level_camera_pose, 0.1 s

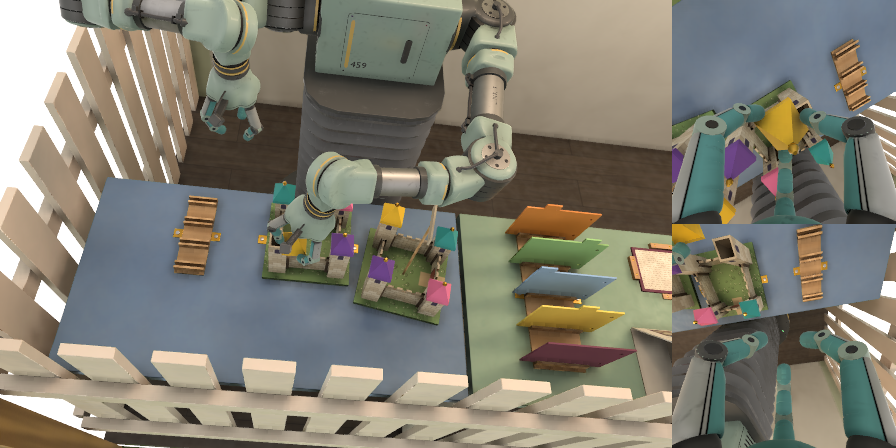R -104 798 650, 0 100 0, -74 0 68, 43, tips 0 -30 147, 26 15 146, -26 15 146. L 22 924 466, -23 97 0, -97 -23 3, 49, tips 0 29 145, 30 -16 146, -30 -15 146. Base. Camera 1129, 10 87 48, 99 -11 0
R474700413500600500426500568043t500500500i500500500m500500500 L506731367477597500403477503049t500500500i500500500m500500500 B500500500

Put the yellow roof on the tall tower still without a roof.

R474700413500600500427500568044 L498734375476597501403476505034i494501499m505501499
